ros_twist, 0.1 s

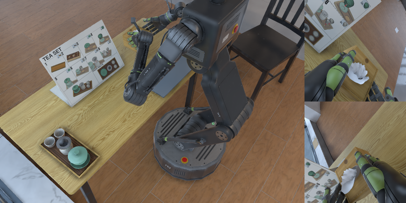R 408 -3 231, 25 93 -26, 66 -36 -65, 30, tips 56 104 74, 27 144 96, 4 155 100, -18 146 96, -40 123 85. L 409 12 224, 27 -93 -27, -65 -38 65, 30, tips 56 -104 75, 27 -144 96, 5 -154 101, -18 -144 98, -40 -123 85. Base. Camera -389 954 1158, 38 -49 -78, -78 -62 1

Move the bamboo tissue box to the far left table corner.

right_twist: {linear: {x: 0.000, y: 0.000, z: 0.000}, angular: {x: 0.00, y: 0.00, z: 0.00}}
right_gripper: {position: 0.015}
right_thumb: {thumb_x: 0.000, thumb_y: 0.000, thumb_z: 0.000}
right_index: {index_x: 0.000, index_y: 0.000, index_z: 0.000}
right_middle: {middle_x: 0.000, middle_y: 0.000, middle_z: 0.010}
right_ring: {ring_x: 0.000, ring_y: 0.000, ring_z: 0.000}
right_little: {little_x: 0.000, little_y: 0.000, little_z: 0.000}
left_twist: {linear: {x: 0.000, y: 0.000, z: 0.000}, angular: {x: 0.00, y: 0.00, z: 0.00}}
left_gripper: {position: 0.015}
left_thumb: {thumb_x: 0.000, thumb_y: 0.000, thumb_z: 0.000}
left_index: {index_x: -0.010, index_y: 0.010, index_z: 0.008}
left_middle: {middle_x: 0.000, middle_y: 0.000, middle_z: 0.000}
left_ring: {ring_x: 0.000, ring_y: 0.000, ring_z: 0.000}
left_little: {little_x: 0.000, little_y: 0.000, little_z: 0.000}
cmd_vel: {linear: {x: -0.010, y: 0.006}, angular: {z: 0.00}}
